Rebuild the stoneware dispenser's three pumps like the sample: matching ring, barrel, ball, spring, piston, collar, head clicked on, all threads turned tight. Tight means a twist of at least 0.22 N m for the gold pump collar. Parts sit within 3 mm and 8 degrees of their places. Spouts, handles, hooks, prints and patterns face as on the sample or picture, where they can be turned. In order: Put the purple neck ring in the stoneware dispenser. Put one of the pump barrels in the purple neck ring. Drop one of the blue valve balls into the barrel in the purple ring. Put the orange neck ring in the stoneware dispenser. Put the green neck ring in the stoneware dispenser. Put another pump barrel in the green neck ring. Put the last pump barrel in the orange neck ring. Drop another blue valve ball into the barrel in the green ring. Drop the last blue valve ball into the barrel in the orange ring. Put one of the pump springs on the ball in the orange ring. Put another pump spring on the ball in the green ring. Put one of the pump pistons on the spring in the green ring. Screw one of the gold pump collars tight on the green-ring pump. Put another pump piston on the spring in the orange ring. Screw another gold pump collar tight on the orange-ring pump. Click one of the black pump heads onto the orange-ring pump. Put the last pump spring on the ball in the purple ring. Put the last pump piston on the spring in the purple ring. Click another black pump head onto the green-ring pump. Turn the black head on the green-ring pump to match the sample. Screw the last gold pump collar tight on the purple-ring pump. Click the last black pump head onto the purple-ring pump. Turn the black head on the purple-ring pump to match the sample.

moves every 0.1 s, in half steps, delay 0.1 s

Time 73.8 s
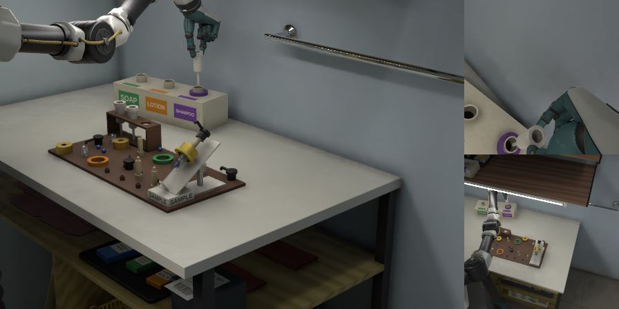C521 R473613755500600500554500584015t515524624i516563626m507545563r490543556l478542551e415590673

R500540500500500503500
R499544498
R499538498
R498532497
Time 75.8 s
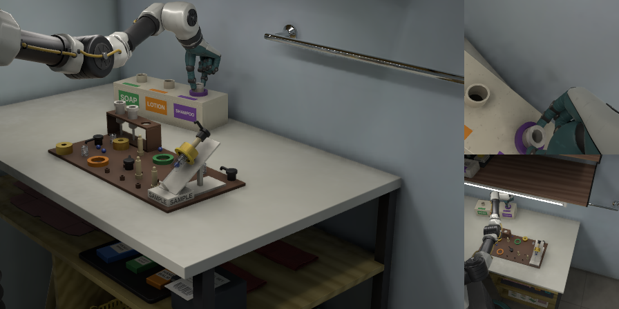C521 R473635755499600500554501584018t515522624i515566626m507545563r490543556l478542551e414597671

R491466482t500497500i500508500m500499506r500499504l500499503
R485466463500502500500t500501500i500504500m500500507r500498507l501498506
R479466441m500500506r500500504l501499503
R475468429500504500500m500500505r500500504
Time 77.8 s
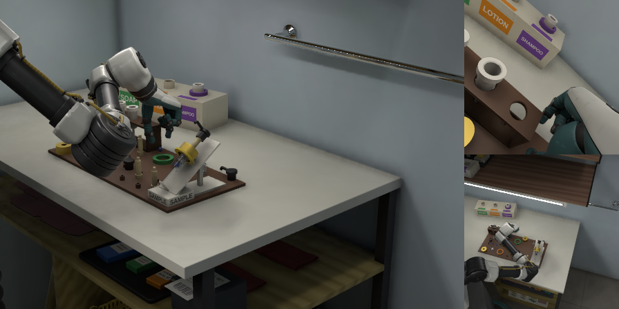C521 R452653694501600501565499576024t515520624i515573626m507544574r490540566l479539560e434622596

hold
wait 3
R498496501
R500496503
hold
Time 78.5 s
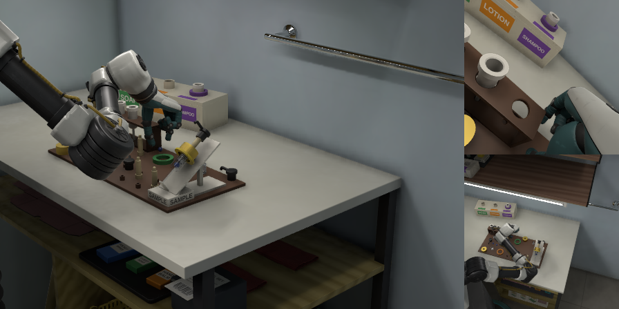C521 R452653694501600500565499576024t515520624i515573626m507544574r490540566l479539560e433623596

hold
hold
R496498501500508500500t500510500i500489500
R496498501500514500500t500503500i500496499
R496498501500512500500t500508499i500491498m500500498r500500498l500500498
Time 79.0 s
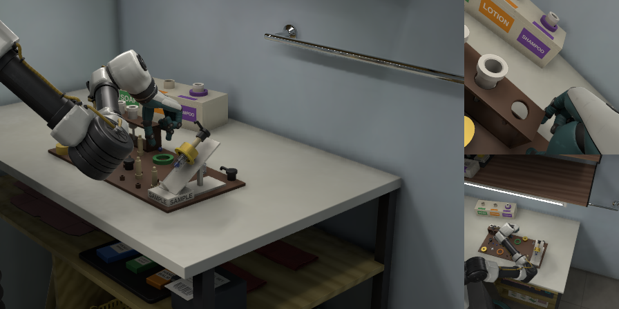C521 R452653694501600500565499576023t515520624i515573626m507544574r490540566l479539560e432624597

R497496500500506500500t500503500i500496500m499500500r501500500l500499500
R497496500i500498501m500500501r500500501l500500501
Rt500502501i500498501r500500501l500500501
Rt500501500i500499500m500500501
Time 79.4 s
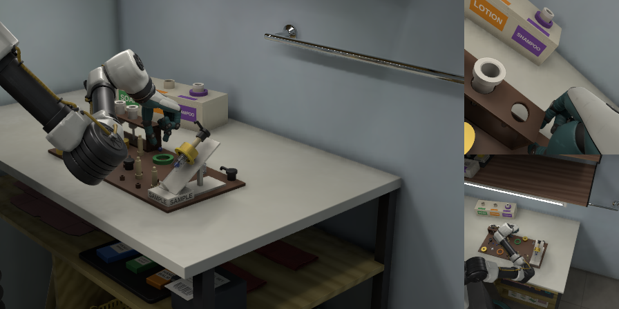C521 R452654694500600500570499571011t515528624i515564625m506544573r490540565l479539559e429627598

R498500501t500504499i500494498m500500499r500500499
R498504501t500502499i500497499m499500500
R498512501t500506499i501494499m500500498r500500499l501500499
R498520501t500508498i501492498m500500497r500500497l501500497
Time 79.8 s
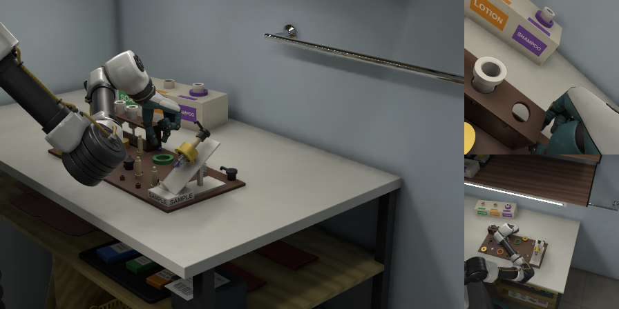C521 R452654695500600500570499571006t515531624i516560624m506544574r490540566l478539560e429628599

R498522501t500509498i501492498
R498518501t500496501i499506501m500500502r500500501l500500501
R497510500m500500502l500500502
Rt499492503i498511503m500500502
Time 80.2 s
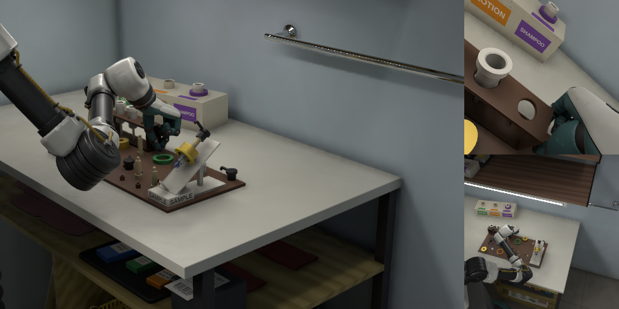C521 R452658695500600501570499571000t515535623i516557624m506544573r490540564l479539558e426630599

Rt499496501i499504501m500500501r500500501l500500501
Rt500498501
hold
hold
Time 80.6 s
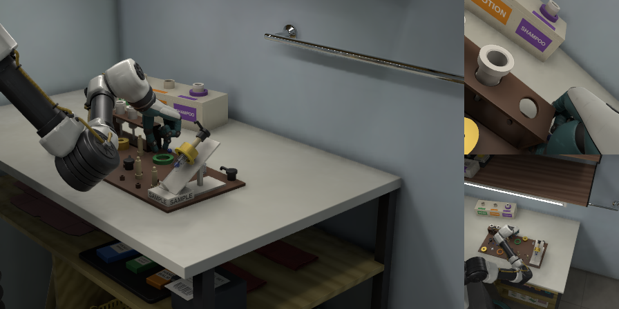C521 R452659695500600501570499571007t515531624i515562625m506544574r490540566l479539560e425631599

hold
hold
Rt500505500i501495500
hold
